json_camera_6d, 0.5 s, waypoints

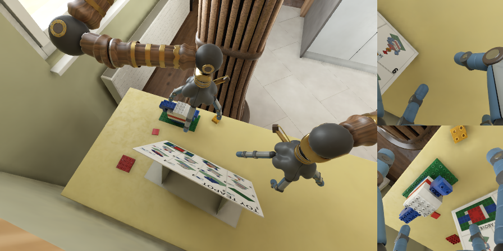R 28 -77 772, -11 41 91, -35 84 -42, 195, tips 0 -110 179, 111 0 179, 0 108 179, -111 0 178. L 326 162 664, 0 45 89, 36 -83 42, 75, tips 0 47 179, 145 0 159, 0 -48 178, -146 0 158. Base. Camera 1493, 0 -46 -89
{"right": {"position": [0.028, -0.077, 0.772], "rotation": [0.931, 0.362, -0.053, -0.350, 0.837, -0.422], "gripper": 0.195, "thumb": [0.000, -0.110, 0.179], "index": [0.111, 0.000, 0.179], "middle": [0.000, 0.108, 0.179], "ring": [-0.111, 0.000, 0.178]}, "left": {"position": [0.326, 0.162, 0.664], "rotation": [-0.932, -0.323, 0.165, 0.363, -0.832, 0.419], "gripper": 0.075, "thumb": [0.000, 0.047, 0.179], "index": [0.145, 0.000, 0.159], "middle": [0.000, -0.048, 0.178], "ring": [-0.146, 0.000, 0.158]}, "base": [0.000, 0.000, 0.000]}

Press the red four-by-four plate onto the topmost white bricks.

{"right": {"position": [0.007, -0.076, 0.772], "rotation": [0.931, 0.362, -0.053, -0.350, 0.837, -0.422], "gripper": 0.177, "thumb": [0.000, -0.096, 0.178], "index": [0.097, 0.000, 0.179], "middle": [0.000, 0.098, 0.179], "ring": [-0.096, 0.000, 0.179]}, "left": {"position": [0.321, 0.174, 0.658], "rotation": [-0.944, -0.294, 0.149, 0.330, -0.844, 0.424], "gripper": 0.076, "thumb": [0.000, 0.048, 0.178], "index": [0.146, 0.000, 0.157], "middle": [0.000, -0.048, 0.178], "ring": [-0.145, 0.000, 0.158]}, "base": [0.000, 0.000, 0.000]}
